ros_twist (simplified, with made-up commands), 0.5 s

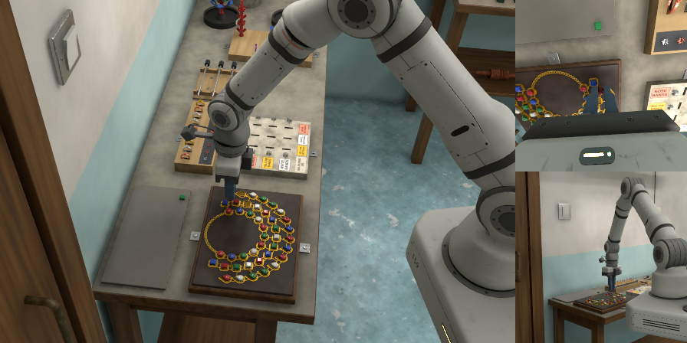R 484 -314 59, 0 0 -100, -26 -97 0, 11. Base. Camera 597 565 995, -14 -70 -70, -99 16 3

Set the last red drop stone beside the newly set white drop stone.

twist: {linear: {x: -0.041, y: -0.017, z: -0.013}, angular: {x: 0.00, y: 0.01, z: -0.42}}
gripper: {position: 0.000}
cmd_vel: {linear: {x: 0.000, y: 0.000}, angular: {z: 0.000}}
